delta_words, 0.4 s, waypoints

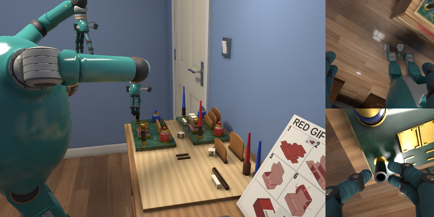R -140 420 1264, 0 100 0, -11 0 -99, 24, tips 0 -21 145, 12 20 147, -12 20 147. L -392 124 1352, 0 100 -1, 62 -1 -78, 126, tips 0 75 145, 12 -74 147, -12 -74 147. Base. Camera 507, -1 31 95, 100 3 0

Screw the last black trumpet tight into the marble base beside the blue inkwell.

R right 0 ccw 2 close 5t500504500i500495500m500496500 L right 0 B500500500
